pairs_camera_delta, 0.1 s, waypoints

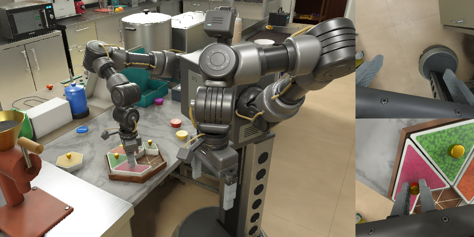R -182 172 1203, 2 88 48, -34 -45 83, 17. L 77 157 700, 2 88 48, -51 -40 76, 110. Base. Camera 789, -2 -88 -48

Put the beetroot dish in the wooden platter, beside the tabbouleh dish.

R: position x=-1 y=-1 z=+0 rotation rx=+0.1 ry=+0.2 rz=-0.3 grip=+23 | L: position x=+1 y=+0 z=+1 | base forward=+0 left=+0 turn_left=+0.0
